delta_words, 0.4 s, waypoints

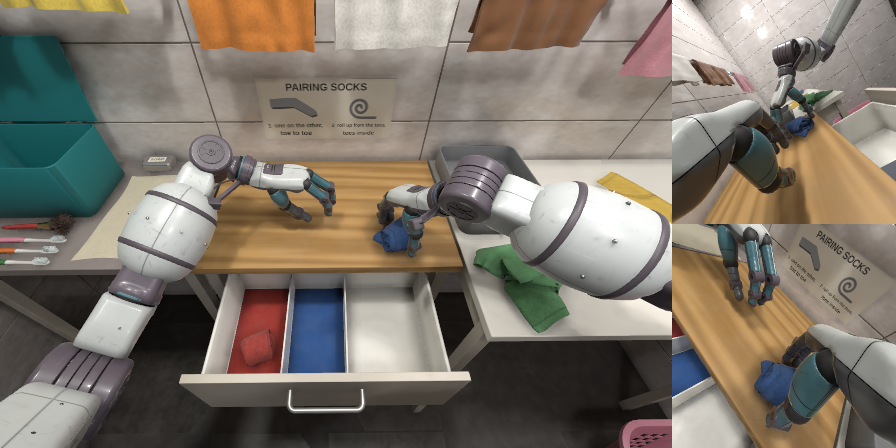R 146 539 459, -1 100 1, -43 -1 90, 91, tips 21 2 153, 30 114 155, 6 114 155. L -47 510 499, 50 87 0, -87 50 0, 36, tips 21 -30 153, 30 -86 154, 6 -86 154. Base. Head 0 48. Camera 1409, 0 74 67, 100 0 0

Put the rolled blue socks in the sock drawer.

R down 8 tipaway 0 close 1t500501500i500499500m500499500 L right 0 open 1t500500500i500500500m500500500 B500500500 E500499
